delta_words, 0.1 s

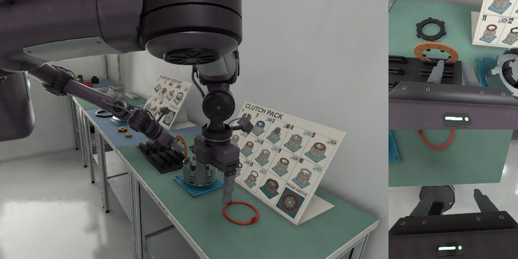R 57 332 528, 0 100 0, 58 0 -82, 88. L -53 408 941, 64 65 41, 53 1 -85, 40. Base. Camera 495, 1 33 94, 100 -3 0

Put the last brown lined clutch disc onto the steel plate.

R left 1 L right 1 down 1 ccw 1 B500500500
